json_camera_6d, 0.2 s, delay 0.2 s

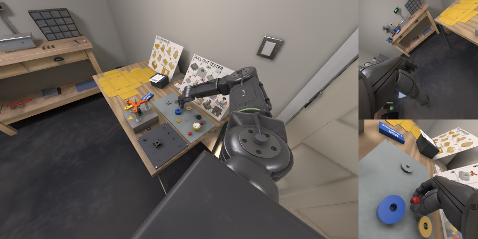R 15 -95 855, -1 66 75, -30 -72 63, 17, tips 13 24 104, 20 53 105, 5 55 105, -8 34 56, -18 33 50. L -469 113 235, 0 66 75, 74 50 -44, 81, tips 13 10 103, 18 -89 104, 3 -90 105, -11 -90 102, -24 -88 86. Base. Head -48 49. Camera 593, 0 -66 -75
{"right": {"position": [0.015, -0.095, 0.855], "rotation": [-0.953, 0.225, -0.204, -0.304, -0.716, 0.629], "gripper": 0.017, "thumb": [0.013, 0.024, 0.104], "index": [0.020, 0.053, 0.105], "middle": [0.005, 0.055, 0.105], "ring": [-0.008, 0.034, 0.056], "little": [-0.018, 0.033, 0.050]}, "left": {"position": [-0.469, 0.113, 0.235], "rotation": [0.668, -0.558, 0.493, 0.745, 0.500, -0.442], "gripper": 0.081, "thumb": [0.013, 0.010, 0.103], "index": [0.018, -0.089, 0.104], "middle": [0.003, -0.090, 0.105], "ring": [-0.011, -0.090, 0.102], "little": [-0.024, -0.088, 0.086]}, "base": [0.000, 0.000, 0.000], "head": [-0.838, 0.847]}

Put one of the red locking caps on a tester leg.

{"right": {"position": [0.015, -0.095, 0.854], "rotation": [-0.953, 0.225, -0.204, -0.303, -0.716, 0.629], "gripper": 0.000, "thumb": [0.013, 0.025, 0.104], "index": [0.020, 0.050, 0.105], "middle": [0.005, 0.050, 0.105], "ring": [-0.008, 0.033, 0.055], "little": [-0.018, 0.033, 0.050]}, "left": {"position": [-0.469, 0.112, 0.235], "rotation": [0.667, -0.559, 0.492, 0.745, 0.500, -0.442], "gripper": 0.081, "thumb": [0.013, 0.010, 0.103], "index": [0.018, -0.089, 0.104], "middle": [0.003, -0.090, 0.105], "ring": [-0.011, -0.090, 0.102], "little": [-0.024, -0.088, 0.086]}, "base": [0.000, 0.000, 0.000], "head": [-0.837, 0.846]}
